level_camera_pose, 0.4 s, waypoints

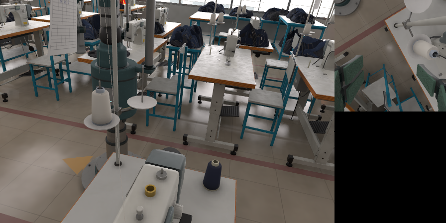R -299 222 826, 5 99 -13, 69 -13 -71, 115. Camera 1462, 3 47 88, 100 -7 0
R425555456505599487569487429115

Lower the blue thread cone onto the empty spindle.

R439572487512597477542475413115
